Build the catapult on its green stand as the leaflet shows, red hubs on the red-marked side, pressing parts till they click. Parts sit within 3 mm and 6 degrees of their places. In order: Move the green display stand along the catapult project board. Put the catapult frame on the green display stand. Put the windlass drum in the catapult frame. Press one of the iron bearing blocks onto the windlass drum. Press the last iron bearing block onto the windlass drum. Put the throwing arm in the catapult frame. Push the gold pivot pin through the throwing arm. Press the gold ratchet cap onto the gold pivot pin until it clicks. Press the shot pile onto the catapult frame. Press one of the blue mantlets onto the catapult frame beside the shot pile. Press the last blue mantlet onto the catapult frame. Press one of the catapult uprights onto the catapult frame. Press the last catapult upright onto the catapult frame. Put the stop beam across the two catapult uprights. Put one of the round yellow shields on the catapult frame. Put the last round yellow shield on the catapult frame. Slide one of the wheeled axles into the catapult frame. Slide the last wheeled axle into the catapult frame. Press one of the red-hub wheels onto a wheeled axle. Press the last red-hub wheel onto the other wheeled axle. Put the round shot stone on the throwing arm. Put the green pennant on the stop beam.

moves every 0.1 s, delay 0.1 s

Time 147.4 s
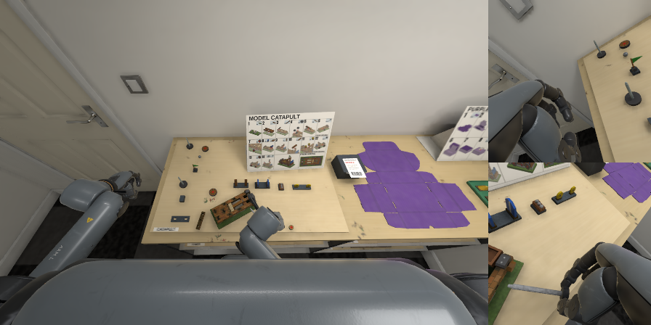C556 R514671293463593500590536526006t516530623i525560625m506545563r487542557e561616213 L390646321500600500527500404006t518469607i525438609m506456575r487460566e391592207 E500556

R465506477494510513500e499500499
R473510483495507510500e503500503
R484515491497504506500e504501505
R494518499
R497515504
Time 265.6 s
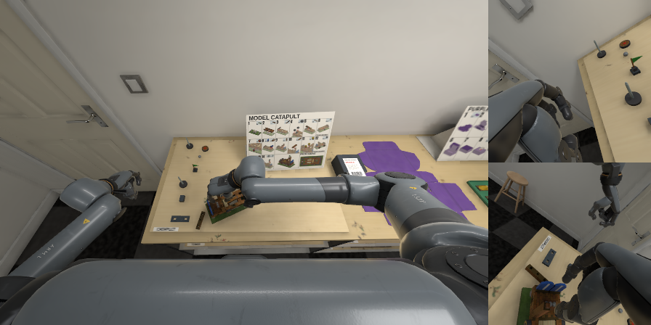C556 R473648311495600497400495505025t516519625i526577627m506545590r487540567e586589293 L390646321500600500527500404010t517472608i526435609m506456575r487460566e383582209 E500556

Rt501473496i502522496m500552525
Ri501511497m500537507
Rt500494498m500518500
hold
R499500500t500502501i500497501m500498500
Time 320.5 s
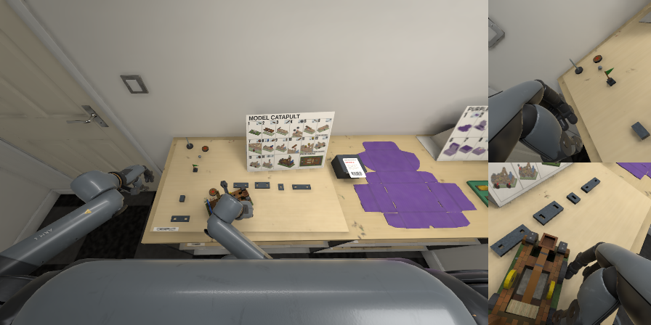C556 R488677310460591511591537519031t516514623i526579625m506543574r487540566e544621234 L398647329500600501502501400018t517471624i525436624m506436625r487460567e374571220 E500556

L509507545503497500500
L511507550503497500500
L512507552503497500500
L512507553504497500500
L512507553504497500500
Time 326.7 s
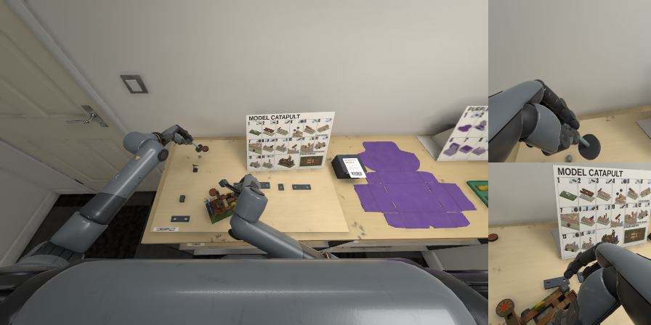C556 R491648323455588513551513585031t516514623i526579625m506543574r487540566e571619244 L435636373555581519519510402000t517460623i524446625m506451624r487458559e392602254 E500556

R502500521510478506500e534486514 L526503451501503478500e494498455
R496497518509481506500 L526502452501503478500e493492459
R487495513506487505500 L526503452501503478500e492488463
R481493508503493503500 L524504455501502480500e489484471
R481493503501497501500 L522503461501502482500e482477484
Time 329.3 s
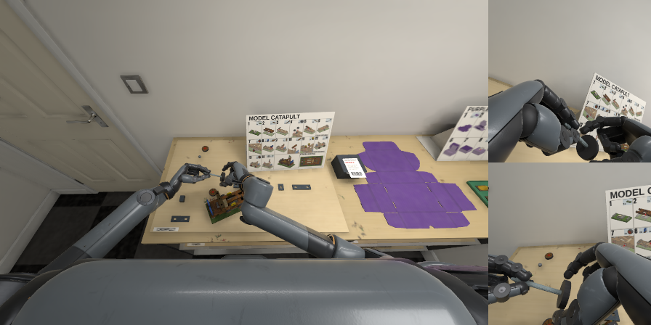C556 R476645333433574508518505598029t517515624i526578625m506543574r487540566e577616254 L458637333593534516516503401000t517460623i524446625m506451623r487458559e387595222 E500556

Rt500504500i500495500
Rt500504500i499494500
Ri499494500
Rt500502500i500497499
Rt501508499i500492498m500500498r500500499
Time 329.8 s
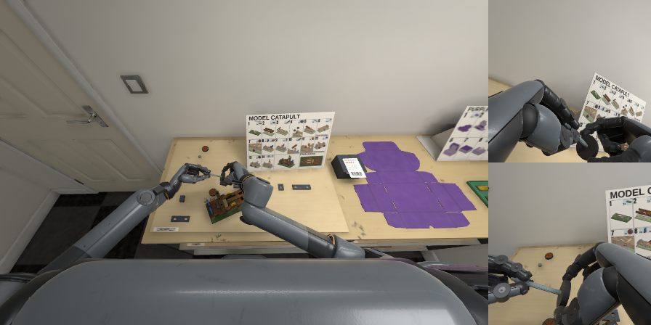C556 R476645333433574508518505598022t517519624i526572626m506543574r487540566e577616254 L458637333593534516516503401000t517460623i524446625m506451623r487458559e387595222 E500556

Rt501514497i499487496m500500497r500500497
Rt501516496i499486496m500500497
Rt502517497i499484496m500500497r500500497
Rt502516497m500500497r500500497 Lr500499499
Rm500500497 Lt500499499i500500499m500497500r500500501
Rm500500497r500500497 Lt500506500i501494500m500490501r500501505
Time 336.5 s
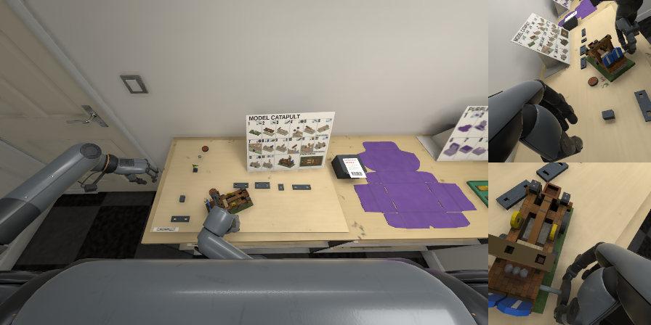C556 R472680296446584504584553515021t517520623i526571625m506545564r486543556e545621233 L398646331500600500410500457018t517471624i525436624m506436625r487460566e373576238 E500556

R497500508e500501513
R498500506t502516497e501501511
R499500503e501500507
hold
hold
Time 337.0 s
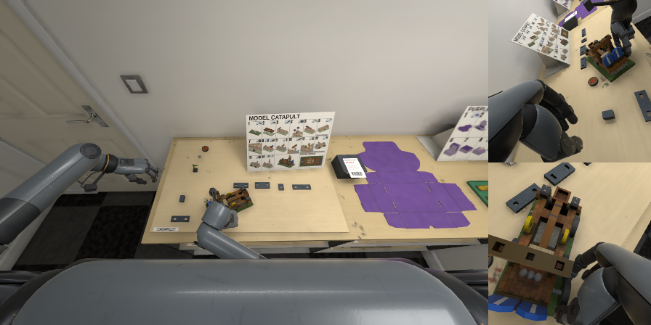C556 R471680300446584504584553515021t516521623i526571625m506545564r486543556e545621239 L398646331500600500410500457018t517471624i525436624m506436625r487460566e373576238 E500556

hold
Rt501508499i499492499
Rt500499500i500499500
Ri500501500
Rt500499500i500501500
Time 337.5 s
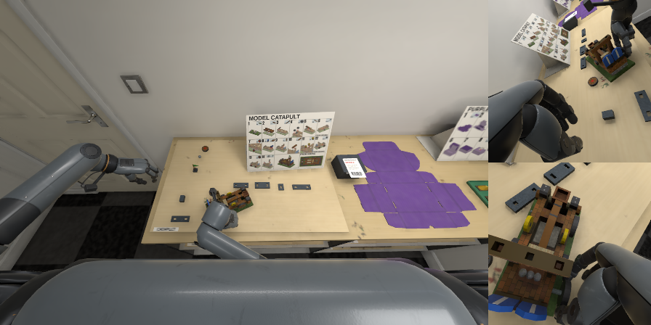C556 R471680300446584504584553515022t516520624i526571625m506545564r486543556e545621239 L398646331500600500410500457018t517471624i525436624m506436625r487460566e373576238 E500556

Rt500499500i500502500
Rt500498500i500503500
Rt501495500i501506500m500499504r500499504
Rt501496500m500499507r500499505
Rm500499507r500499505
Ri500501500m500500506r500499505
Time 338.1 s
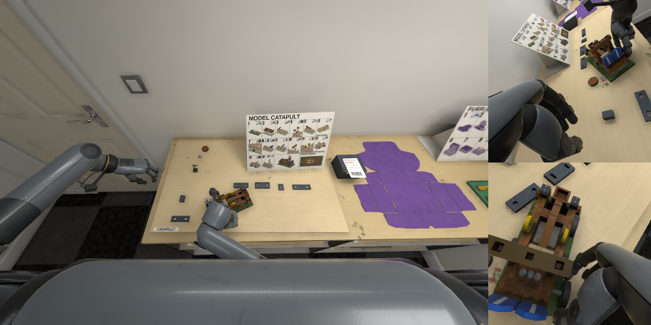C556 R471680300446584504584553515029t517515624i526578625m506544567r487542559e545621239 L398646331500600500410500457018t517471624i525436624m506436625r487460566e373576238 E500556

R501500499m500500504r500499505
R502500495m500501503r500499504
R503500492
R504500492m500500501
R498497492
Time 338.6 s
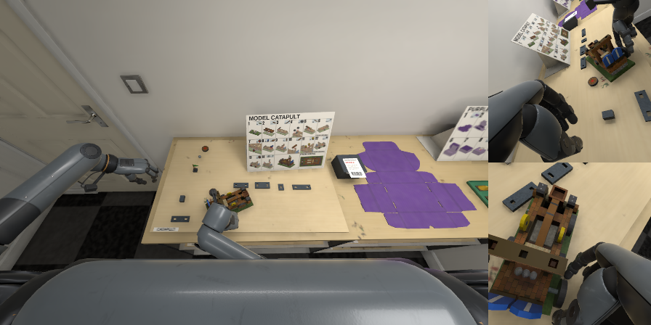C556 R472680298446584504584553515031t517514624i526579625m506544574r487540566e546621238 L398646331500600500410500457018t517471624i525436624m506436625r487460566e373576238 E500556

R486491491
R481489493
R485492497e493500508
R491495500e499501512
R496498503e500501512 L501500500
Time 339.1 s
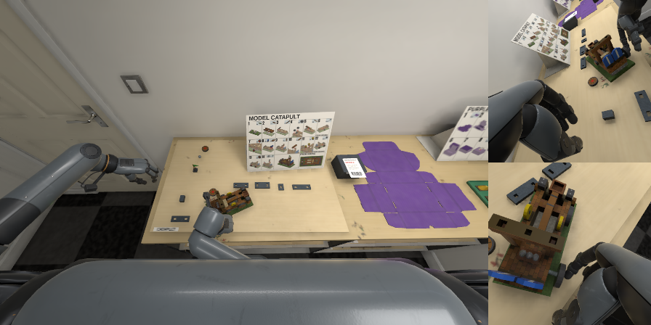C556 R466676295446584504584553515031t517514624i526579625m506544575r487540566e543621238 L398646331500600500410500457018t517471624i525436624m506436625r487460566e374576238 E500556

R498500506e501500512
R498500506e501500512
R497499505e501500512
R497500505e501500511
R498500504e501499509
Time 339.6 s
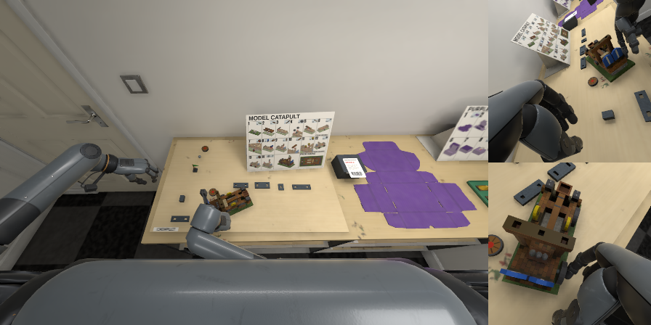C556 R464676297446584504584553515031t517514624i526579625m506544575r487540566e543621244 L398646331500600500410500457018t517471624i525436624m506436625r487460566e373576238 E500556

R500500503
hold
R501500500
hold
Lt500501500i500498501
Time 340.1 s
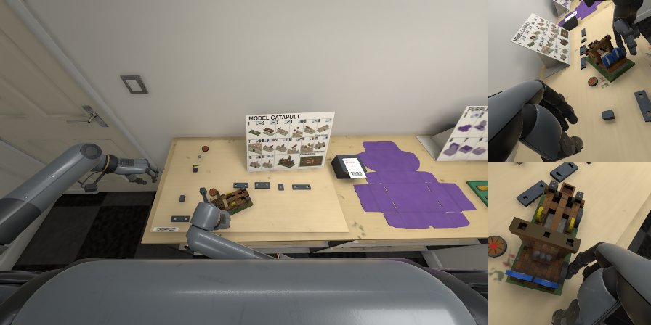C556 R463676298446584504584553515031t517514624i526579625m506544575r487540566e543621247 L398646331500600500410500457018t517471624i525436624m506436625r487460566e373576238 E500556

Lt499510502i501488503m500507494
Lt499525502i502474503m500518477
Lt500534499i503466499m500517463
Lt501532496i503473496m500509463
Lm500503475
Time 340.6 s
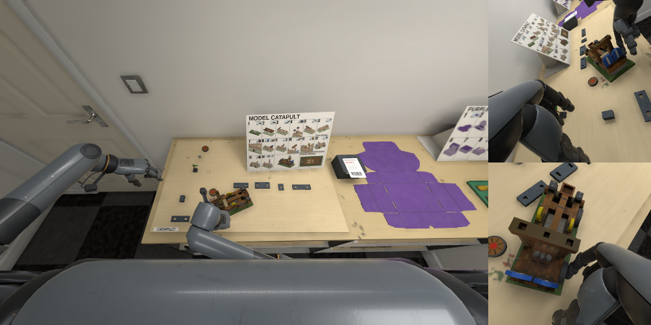C556 R463676298446584504584553515031t517514624i526579625m506544575r487540566e544621246 L398646331500600500410500457052t516499625i528404627m506455594r487460566e373576238 E500556

Ri500500499 Lm500501489
Lm500501495
hold
hold
hold
Ri500500501
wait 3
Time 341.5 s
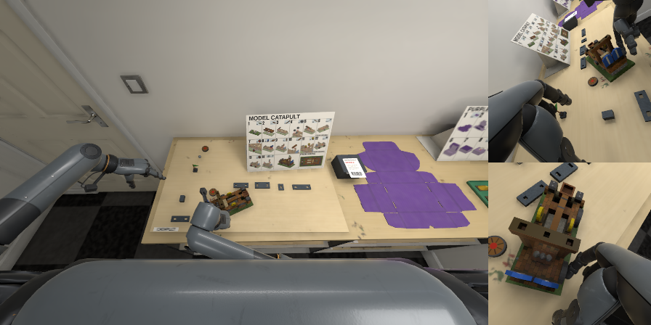C556 R463676298446584504584553515031t517514624i526578624m506544575r487540566e544621246 L398646331500600500410500457070t517513622i529396624m506456575r487460566e373576238 E500556

hold
hold
hold
hold
hold
hold
hold
hold
hold
hold
hold
hold
hold
hold
hold
Ri500500499
hold
hold
hold
hold
Ri500500501
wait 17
Ri500499499
hold
hold
hold
hold
Ri500501501
hold
hold
hold
hold
hold
hold
hold
hold
hold
hold
hold
hold
hold
hold
Ri500500499
hold
hold
hold
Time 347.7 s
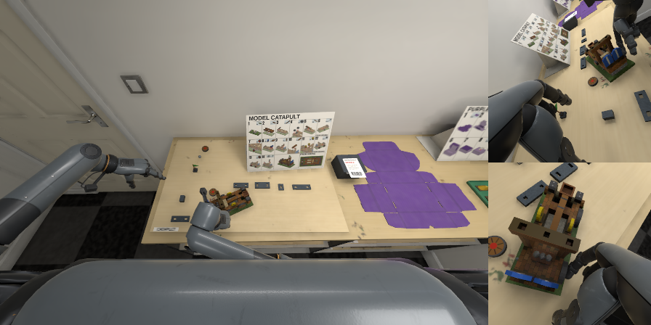C556 R463676298446584504584553515031t517514624i526579624m506544575r487540566e544621246 L398646331500600500410500457070t517513622i529396624m506456575r487460566e373576238 E500556

hold
Ri500500501
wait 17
Ri500500499
hold
hold
hold
hold
Ri500500501
hold
hold
hold
hold
hold
hold
hold
hold
hold
hold
hold
hold
hold
hold
hold
hold
Ri500500499
hold
hold
hold
hold
Ri500500501
hold
hold
hold
hold
hold
hold
hold
hold
hold
hold
hold
hold
hold
hold
hold
hold
Ri500499499
hold
hold
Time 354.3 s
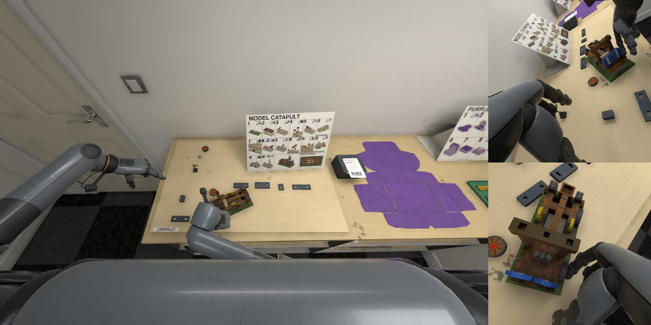C556 R463676298446584504584553515030t517514624i526578625m506544575r487540566e544621246 L398646331500600500410500457070t517513622i529396624m506456575r487460566e373576238 E500556

hold
hold
Ri500501501
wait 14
Ri500500499
hold
hold
hold
hold
Ri500500501
hold
Le497493502
Le493481506
L501500501e490469510
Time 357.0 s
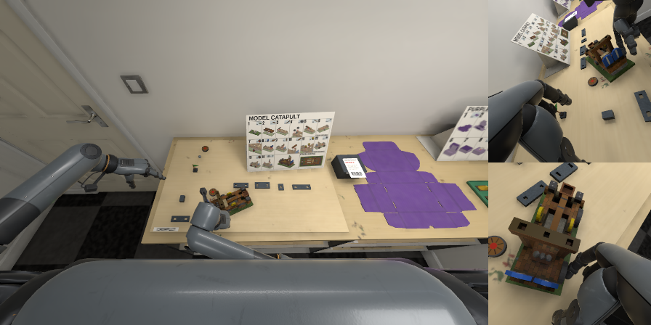C556 R463676298446584504584553515031t517514624i526579625m506544575r487540566e544621246 L398646331500600500410500457070t517513622i529396624m506456575r487460566e373575238 E500556

Le491467513
Le494470514
Le496472514
Le497473512
Le499478513
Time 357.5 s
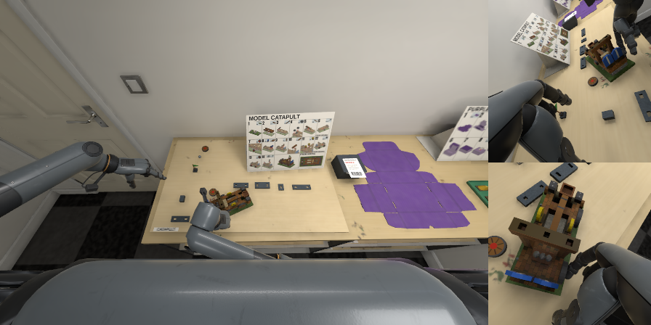C556 R463676298446584504584553515031t517514624i526579625m506544575r487540566e544621246 L398646331499600500410500457070t517513622i529396624m506456575r487460566e369559245 E500556

Le500480512
Le500482511
L501500500e501486511
Re500501500 Le501487510
Le502487508
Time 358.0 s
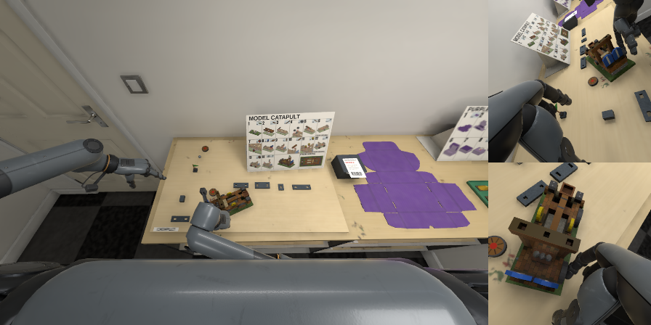C556 R463676298446584504584553515031t517514624i526579625m506544575r487540566e544621246 L398646331500600500410500457070t517513622i529396624m506456575r487460566e369548251 E500556

Le502488508
Ri500499499 Le502490509
Le502491507
R504499499500499500500 L501495500500499500500t500488502i500505501
R512497495500497499500 L501485500501496500500t500484501i499510501e501484496
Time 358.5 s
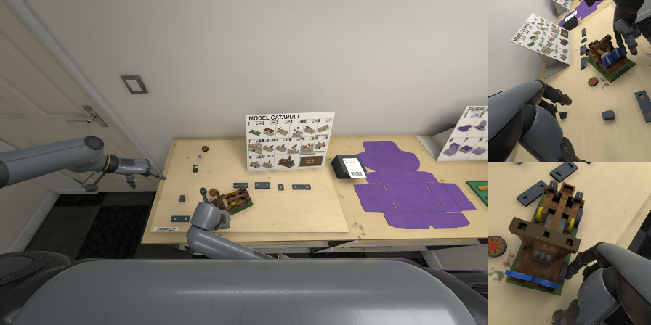C556 R463676298446584504584553515030t517514624i526578624m506544575r487540566e544621246 L398646331500600500410500456070t517513622i529396624m506456575r487460566e370542256 E500556

R523494495500493497500i500501500 L505480499502490501500t500483496i499510500
R535489501500488496500i500501501 L511483499504483503500t500487491i499508499
R537488506500487496500 L514490498505481503500t500488485i499508493
R526492505500491497500 L511495500504487502500t500496493i500511487
R514496504500495498500e513499505 L507499501502492501500t500496494i500511485
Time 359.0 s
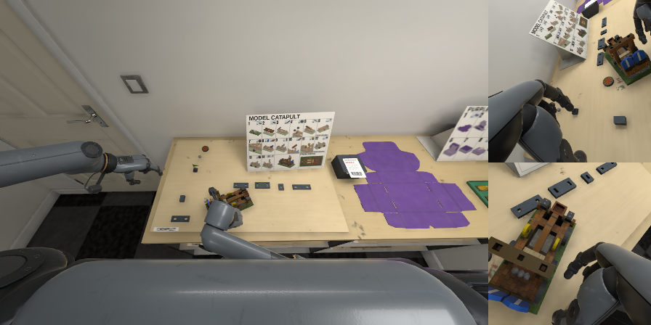C556 R477672298451587496583548528031t517514624i526579625m506544575r487540566e555622246 L401639331496600505422500437039t517489614i527412624m506456575r487460566e370533251 E500556

R508497503500496498500 L502501501502494501500t500498499i500501500m500500499
R508497503500496498500 L502501500502495500500t500493496i500501503m500500497r500499498
R510497502500496499500 L503500500502494501500t500501500i500499499m500501500r500499500
R512496501501497499500 L504499501502494502500t500500501i500504495m500500499r500500499
R512496501501497499500 L507499500502494501500t500502499i500498498m500500502r500500501
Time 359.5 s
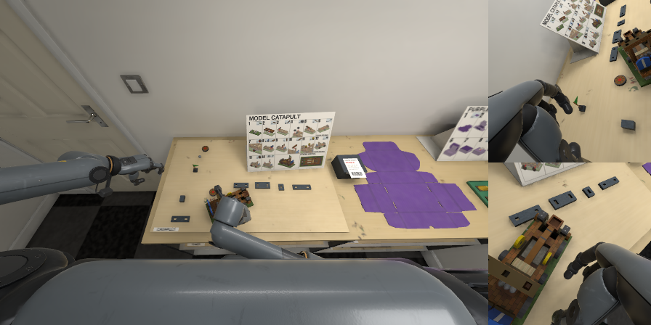C556 R484670299454588492581546535031t517514624i526579625m506544575r487540566e562621247 L403639331493599508431501428028t517483608i527421615m506456573r487459565e371531248 E500556

R511497502500496499500 L504499501502494500500t500501500i500499500
R510497503500496498500 L504499500501494500500t500498499i500501500m500500499
R513496504500495498500 L506500500501492501500t500497500i500504499m500500497r500500497
R518495504500493498500 L509501500502490502500
R521493504501492498500e520495505 L510501500503489502500t500501499i500498498m500500502r500500501
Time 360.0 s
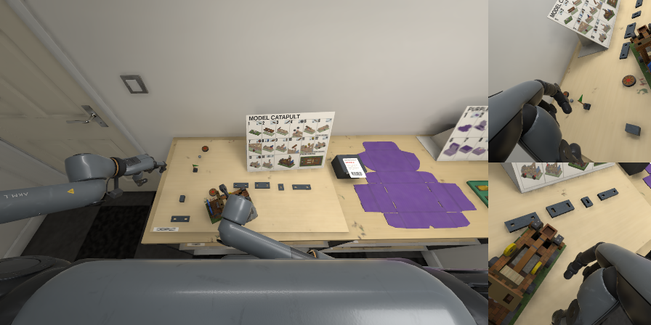C556 R491668301457590489580543542031t517514624i526579625m506544575r487540566e567620247 L407638331490599509440501420028t517484608i527422612m506456573r487459566e370534246 E500556

R522493504501493497500e521494506 L510499501503489502500i500499497
R524492505501492497500 L510499502503488502500
R533489507501489497500 L514500504504482504500t500501500
R544485507502486496500 L519500505504475506500
R549482504502487496500e545477496 L522499505503473507500e499553507
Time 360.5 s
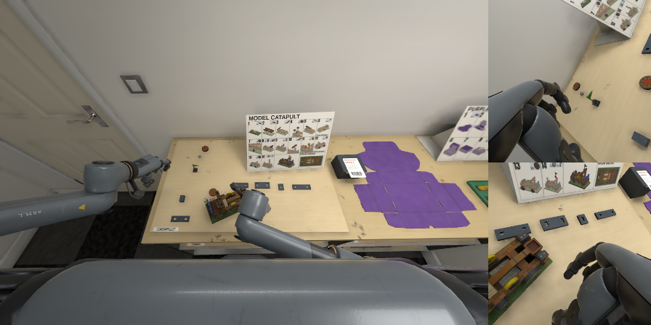C556 R505663304464592484573539556031t517514624i526579625m506544575r487540566e580616249 L412639332482598511462503408028t517484608i527423609m506456575r487459566e369541245 E500556

R551480502502489496500e545473493 L523499505502473507500e505564513
R551479501502490497500e543469488 L523500502502472508500e513567520
R550480500501491497500e542464485 L523501499501472508500
R549480499501491497500e540458483 L523501498499473508500
R548481500502491498500e534457478 L522501498498474509500
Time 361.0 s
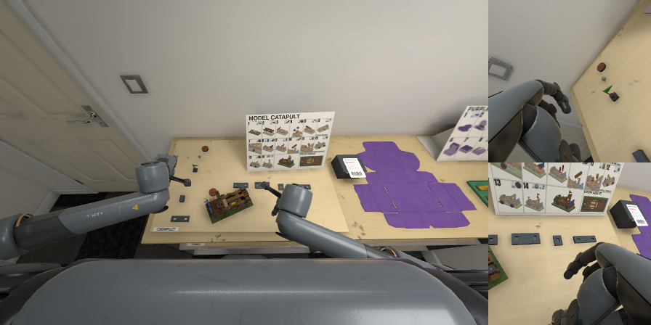C556 R532653305473594481562532572031t517514624i526579625m506544575r487540566e604600244 L423638334467594502513507401029t517485608i527423609m506456575r487459566e373573253 E500556

R541485501502493498500e514479465 L520500499498478508500
R534490502501494498500e492503455 L517500500498482506500
R531493501501495498500e482512455 L515500500498484505500e522507534
R526496501501496498500e486507467 L519501502498489503500e510472554
R517498501501498498500e493502482 L515501503498494501500e503442563
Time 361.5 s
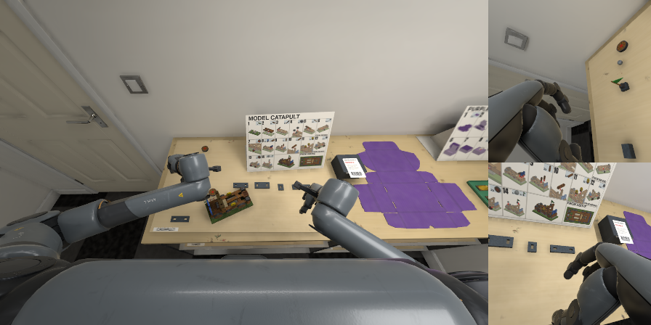C556 R554645306479596480552528581031t517514624i526579625m506544575r487540566e609591225 L432639333459590484551508414029t517485608i527423609m506456575r487459567e388591270 E500556

R513499502501498499500e498498491 L500500502498493503500e502434552
R511499502 L494499500498492503500e504460529
R510498501501499499500 L499499499498493501500e506489512
R510498499501498499500 L503500498498494501500e508498509
R510498500500498499500 L504500499499494501500e509493512
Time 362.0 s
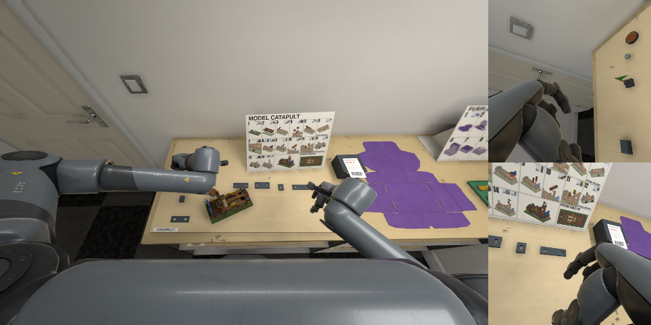C556 R562644306481596481549526583031t517514624i526579625m506544575r487540566e608590218 L435638333458588477562509422029t517485608i527423609m506456575r487459567e391569291 E500556

R511498502500498499500 L504500501499495501500e510488514
R511499502 L505500502499495501500e510487514
R512499502501498500500 L505500502499494502500e512489514
R524496502502495499500 L509500501498488503500e523482523
R540492503502490497500 L514500502496479504500e537477531
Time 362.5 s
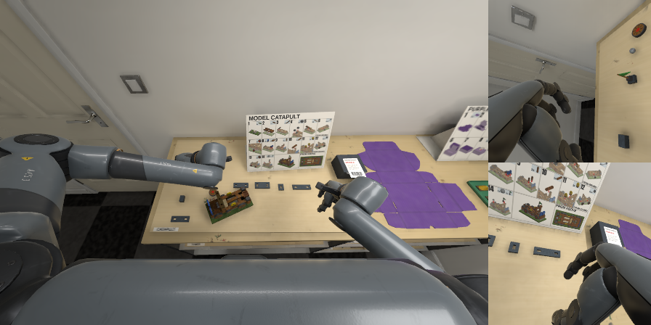C556 R568643307483597481546525585031t517514624i526579625m506544575r487540566e610586216 L437639333459586471570509429029t517485608i527423609m506456575r487459567e397564299 E500556

R549487505504484497500 L519499504495473505500e544480530
R550482507506478496500 L521500504494472506500e544486524
R547479507508475496500 L521500503493472505500e542492518
R544477506509473496500e502467484 L519500503493472503500e538494513
R543476500509474497500e496480482 L516501502493472502500e536495510
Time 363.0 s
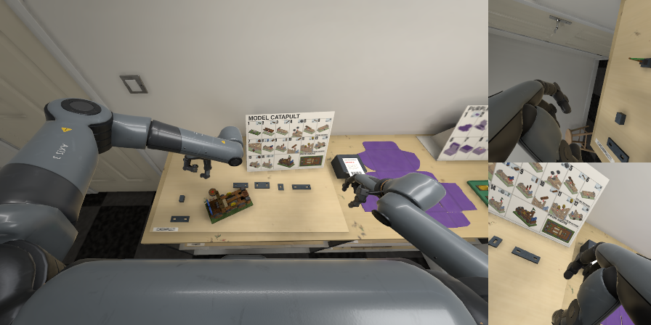C556 R592636311494599486516515598031t517514624i526579625m506544575r487540566e615567208 L447639334471579445594512468029t517485608i527423609m506456575r487459567e418556313 E500556

R544475493508476497500e489496479 L516504501492473502500e536497508
R540476488507480498500e485510479 L513512501494479501500e534503505
R532480485505485499500e484519484 L509523501497487500500e529510501
R519488488503491500500e489516491 L504525500498493500500e524512499
R506496495e496508498 L501521500e519510498
